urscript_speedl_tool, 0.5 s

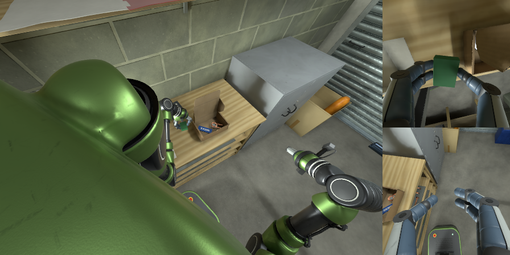R 439 520 191, 46 77 45, 70 -1 -72, 32, tips 0 -25 145, 12 24 146, -12 24 147. L -51 751 498, 11 99 2, 96 -12 24, 38, tips 0 27 145, 12 -29 147, -12 -29 147. Base. Head 46 57. Camera 925, 0 84 54, 100 0 0

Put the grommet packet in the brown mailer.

speedl(in_tool([0.000, 0.001, 0.000, 0.00, 0.00, 0.00]), a=5) # right
rq_move(190) # right
set_thumb([0.000, 0.000, 0.000]) # right
set_index([0.000, 0.000, 0.000]) # right
set_middle([0.000, 0.000, 0.000]) # right
speedl(in_tool([-0.064, 0.164, 0.016, 0.05, 0.15, -0.19]), a=5) # left
rq_move(207) # left
set_thumb([0.000, 0.002, 0.002]) # left
set_index([0.000, 0.002, -0.002]) # left
set_middle([0.000, 0.000, -0.002]) # left
set_base([0.000, 0.000, 0.000])
set_head([0.00, 0.00])
